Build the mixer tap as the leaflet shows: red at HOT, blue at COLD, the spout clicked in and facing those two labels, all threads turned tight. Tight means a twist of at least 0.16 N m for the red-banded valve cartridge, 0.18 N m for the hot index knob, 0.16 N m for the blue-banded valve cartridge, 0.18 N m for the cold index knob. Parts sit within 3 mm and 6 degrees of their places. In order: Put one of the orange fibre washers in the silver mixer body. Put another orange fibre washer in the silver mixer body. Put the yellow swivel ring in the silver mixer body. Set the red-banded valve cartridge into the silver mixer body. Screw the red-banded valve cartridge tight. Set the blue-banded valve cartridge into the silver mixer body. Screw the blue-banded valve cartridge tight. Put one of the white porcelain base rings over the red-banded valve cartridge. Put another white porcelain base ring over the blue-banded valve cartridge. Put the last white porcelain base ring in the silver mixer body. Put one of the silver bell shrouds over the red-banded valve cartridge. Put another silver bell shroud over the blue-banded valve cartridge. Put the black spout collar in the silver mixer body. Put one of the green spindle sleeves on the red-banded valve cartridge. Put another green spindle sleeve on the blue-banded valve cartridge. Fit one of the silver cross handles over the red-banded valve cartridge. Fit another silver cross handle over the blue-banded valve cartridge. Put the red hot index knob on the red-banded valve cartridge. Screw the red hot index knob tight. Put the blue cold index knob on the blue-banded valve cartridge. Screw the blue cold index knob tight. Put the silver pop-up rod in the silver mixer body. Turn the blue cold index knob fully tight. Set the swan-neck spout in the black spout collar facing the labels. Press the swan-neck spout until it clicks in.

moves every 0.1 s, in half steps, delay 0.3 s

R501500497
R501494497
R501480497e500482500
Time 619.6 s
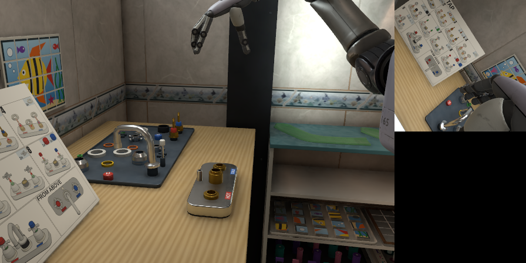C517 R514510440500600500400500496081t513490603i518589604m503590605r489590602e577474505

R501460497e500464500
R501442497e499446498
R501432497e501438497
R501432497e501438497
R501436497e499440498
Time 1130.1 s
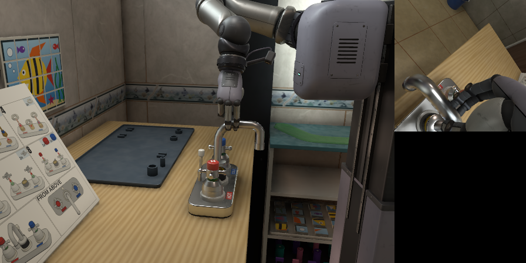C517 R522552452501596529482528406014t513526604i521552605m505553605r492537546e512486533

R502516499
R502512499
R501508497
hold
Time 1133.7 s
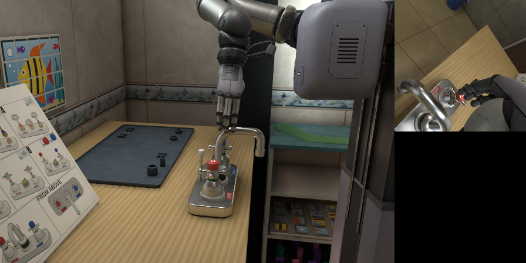C517 R522549452501596528482528406076t513495604i518581606m504584605r490582602e512485534

R508578497465500501500t500508500i500493500m500499500e512590549
R508582497475500502500t500503500i500499500
R506580498t500499500i500502500
R504564499
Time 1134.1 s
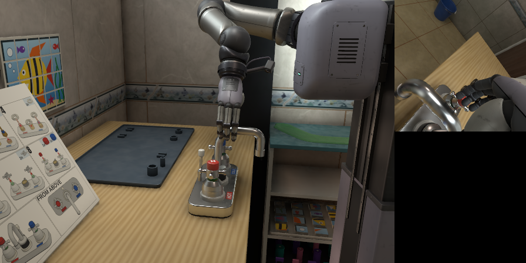C517 R522557451501599511481511403058t513504605i518574605m504575605r490575602e513493541

R499546498
R496530499
R494520500
R490516501
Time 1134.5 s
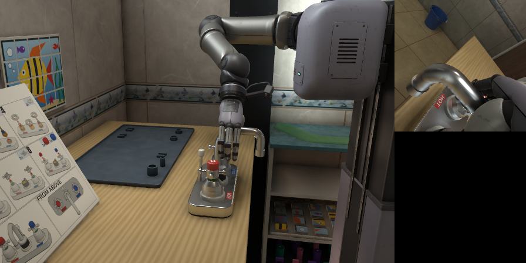C517 R523569451500600500481500402055t513506605i518573605m504574605r490574602e514505545

R488518502
R484522503
R482524504
R480528504e503518503
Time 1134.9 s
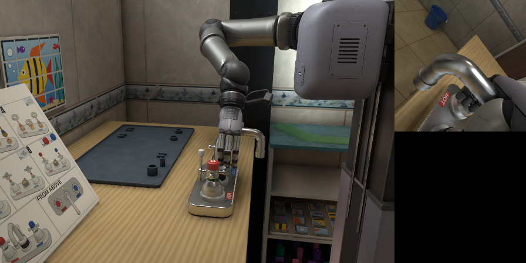C517 R523572451500600500481500402056t513505605i518574605m504574605r490574602e514507544

R478530505t499500500
Rt499500499
R483530506
hold
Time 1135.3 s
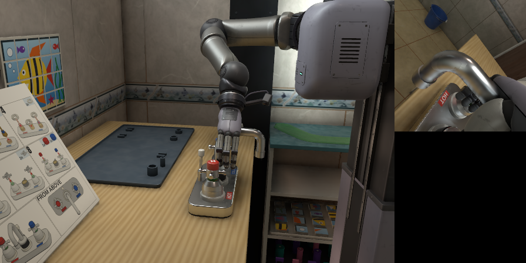C517 R522573451499600500481499402056t513505605i518574605m504574605r490574602e514507544

hold
hold
hold
R497518503t500500501
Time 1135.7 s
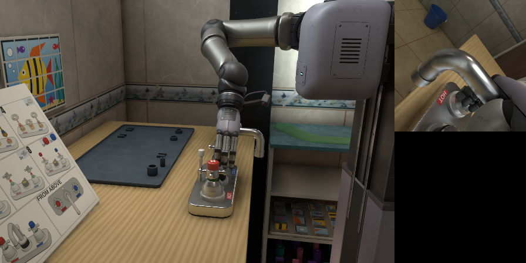C517 R521573451498600499481499402057t513505604i518574605m504574605r490574602e514508545

R504506501
R510490499t500501501
R513472500i500496500m500496500r500496500
R515448501499500498500t500501500i500488500m500488500r500488500e503470509
R518426503t500499500m500488500r500488500
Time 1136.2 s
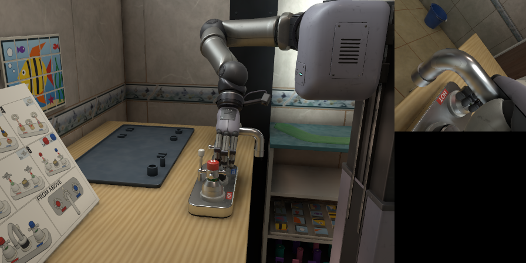C517 R521572451499600500481500402058t512504604i518574605m504574605r490574602e514507545

R516414505i500489500m500488500r500489500
R515416506t500507500i500499500m500500499r500496500
R510438505t500503500i500497500m500497500r500497500
R507464502t500510500i500497500r500498500
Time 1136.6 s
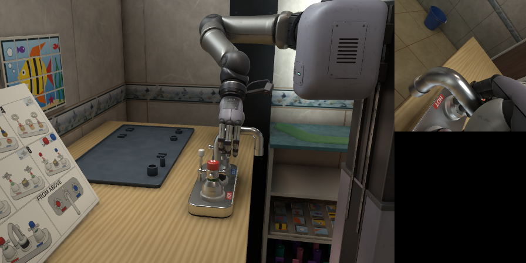C517 R523565451500600500480500402046t512504605i518563606m504563606r490563602e514503545

Rt500512500
Rt500512500m500498500
Rt501507499i500495499m500497499
Rt500503500i500500499m500499500
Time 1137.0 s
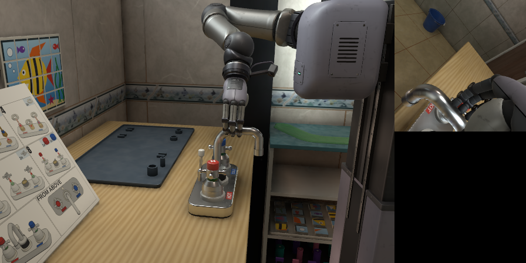C517 R525555452500600500481500402035t512511605i518559606m504559606r490559602e516495547

Rt500501500i500501500
Rm500501500
R499500496
hold
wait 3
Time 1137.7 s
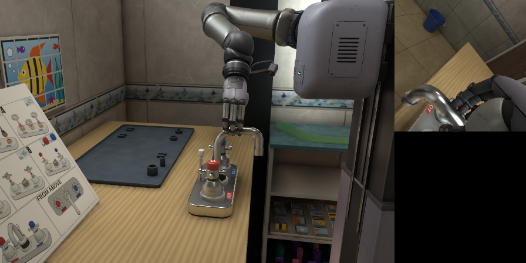C517 R525555452500600500481500402025t513521605i518558605m504557605r490558602e516495547

Rt500505500i500496500m500496500r500495500
Rt500506500i500495500m500495500r500494500
Ri500495500m500495500r500494500
Rt500505500i500495500m500495500r500494500
Rt500504499i500498500m500499500
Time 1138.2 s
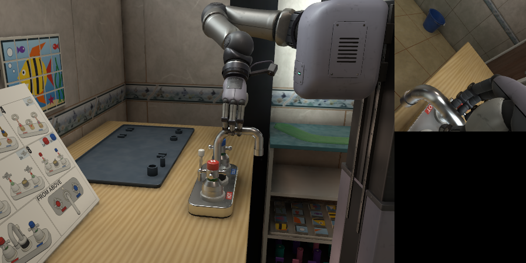C517 R525555452500600500481500402023t513522605i518557605m504557605r490557603e516495547

Rt500507498i500497499m500499499r500498499
Rr500497499
Rr500498499
Rt500506498
hold
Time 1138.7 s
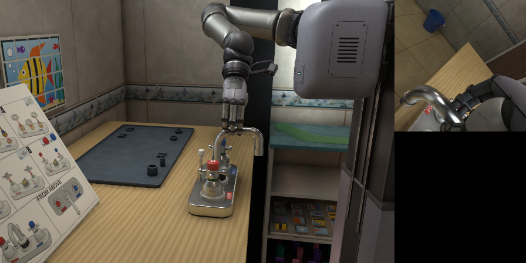C517 R525555452500600500481500402016t513525605i518553606m504554605r489551603e516495547

hold
R500498500
R500494500
R500492500
R500490500
Re502502499
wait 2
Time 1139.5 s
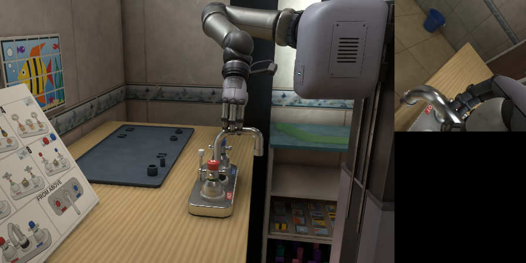C517 R525555452500600500481500402016t513525604i518553606m504554605r489551603e516495547

R501498497i499496498m500498499
hold
hold
hold
Rt501504500i500497500m500499500
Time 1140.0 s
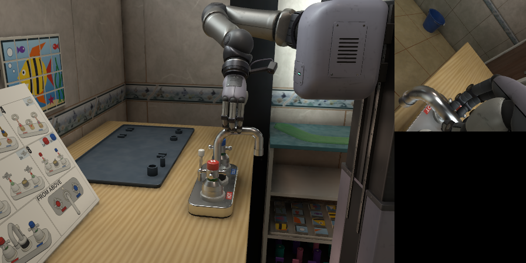C517 R525554452500600500481500402015t513526604i518553605m504553605r489549602e516495547

Rt500501500i500499500
Rt500499500i500501500m500501500r500501500
R502496499t500501500i500500499m500499500r500499500
R501476497t500500499i500501500m500501500r500501500
R500450494t500498500i500502500m500503500r500503500
R494422477t500492500i500508500m500508500r500510500
R487410456t500484500i500516500m500516500r500521500
R482416426t500481500i500518500m500519500r500519501e478452434
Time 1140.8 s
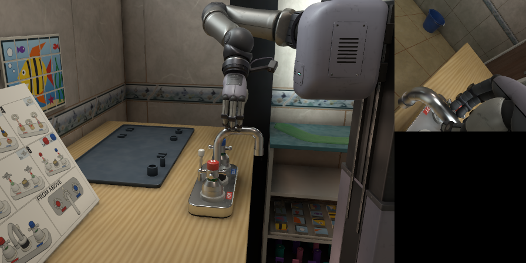C517 R525552452500600500481500402016t513525604i517554605m503554605r489550602e516494547

R482434401t500485500i500513500r500514500e467466408
R493458382r500508499
R507476375r500505499
R533490377i500501500
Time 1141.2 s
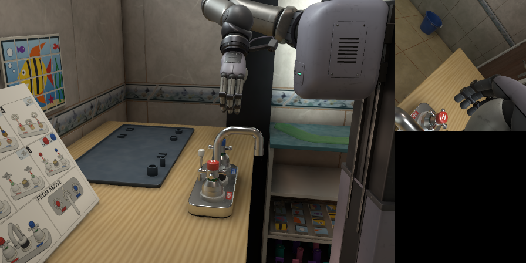C517 R522539445500600500481500402051t512509605i517571605m503572605r489570603e516486543

R555498385
R566504400
R566508419
R549518446
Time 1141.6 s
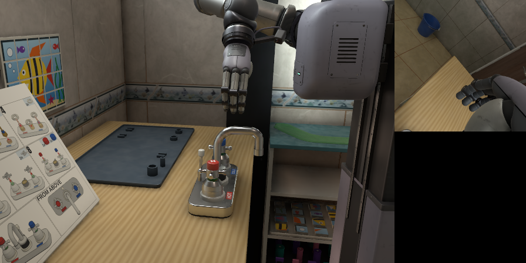C517 R524535426500600501481501402060t512503605i517575605m503576605r489576602e510482524

R530526471
R513524489
R505514496
hold
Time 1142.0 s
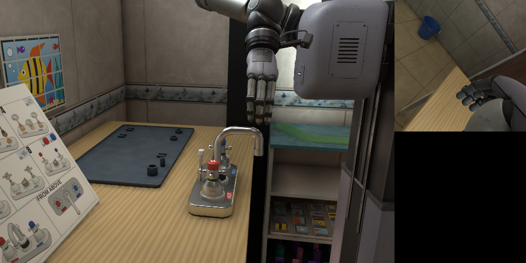C517 R533537414500600501481501402060t512503605i517575605m503576605r489576602e510480507

hold
hold
hold
hold
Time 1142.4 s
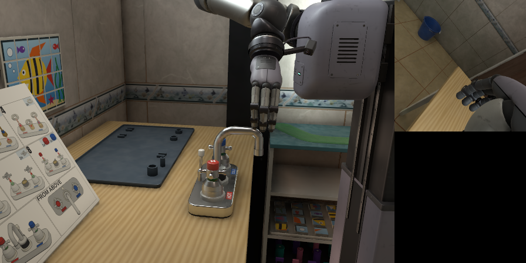C517 R534539413500600500481500402060t512503605i517575605m503576605r489576602e510481504

hold
hold
hold
hold
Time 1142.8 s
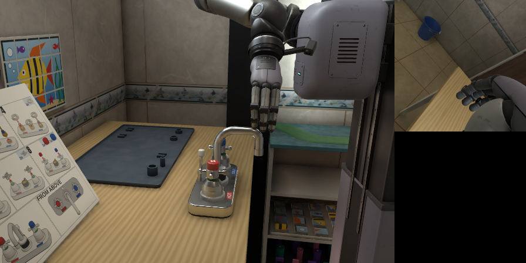C517 R534540413500600500481500402060t512503605i517575605m503576605r489576602e510481504

hold
hold
hold
hold
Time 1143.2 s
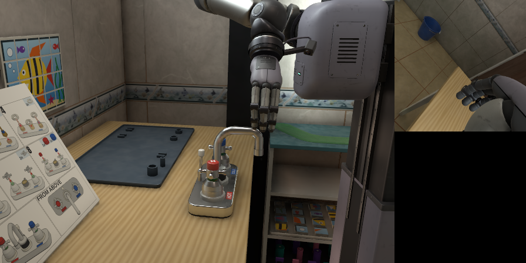C517 R534539413500600500481500402060t512503605i517575605m503576605r489576602e510481504

done
